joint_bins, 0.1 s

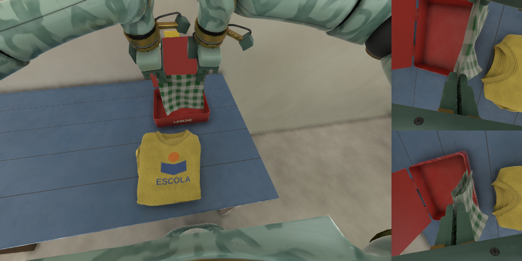R joints 113 26 -91 98 -122 100 131, 541 -68 256, 29 10 -95, -96 0 -29, 3. L joints 105 22 -80 95 117 -110 17, 544 44 256, 30 -11 -95, -95 1 -30, 3. Torso joints 284. Base. Head -7 54. Camera 160 -9 509, 58 -7 -81, -12 -99 0

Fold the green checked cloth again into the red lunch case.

128 126 128 124 128 127 126 0 127 128 129 125 126 128 125 0 128 128 128 128 128 128
